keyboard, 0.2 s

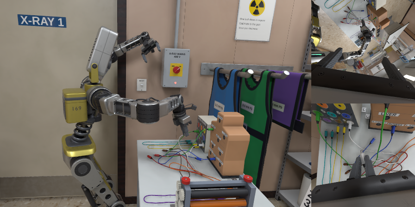R 185 410 1039, 33 93 17, 45 0 -89, 11. L -23 -7 1373, 28 62 -73, 73 -64 -26, 110. Base. Camera 1385, 1 23 97, 100 -4 0

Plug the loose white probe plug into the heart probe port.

R> d15 r17 s44 e8 x11
